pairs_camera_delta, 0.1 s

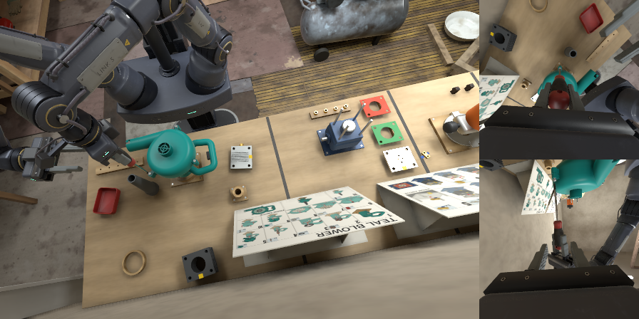R -429 -2 639, 100 -2 -3, 0 -94 35, 45. L -303 -10 612, 10 35 93, -69 -65 32, 31. Base. Camera 888, -10 -34 -93

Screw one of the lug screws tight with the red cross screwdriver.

R: position x=+0 y=+0 z=+0 | L: position x=+1 y=+2 z=+7 rotation rx=-0.4 ry=-1.3 rz=-3.3 grip=-31 | base forward=+0 left=+0 turn_left=+0.0
